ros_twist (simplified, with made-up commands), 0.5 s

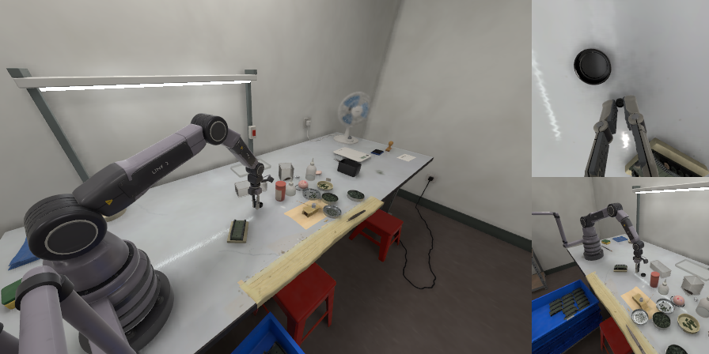R 535 25 39, -1 0 -100, -2 -100 0, 9. Camera 49 -442 591, 66 55 -51, 64 -77 0

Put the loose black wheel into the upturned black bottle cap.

twist: {linear: {x: 0.068, y: 0.030, z: 0.011}, angular: {x: 0.00, y: 0.00, z: -0.50}}
gripper: {position: 0.006}
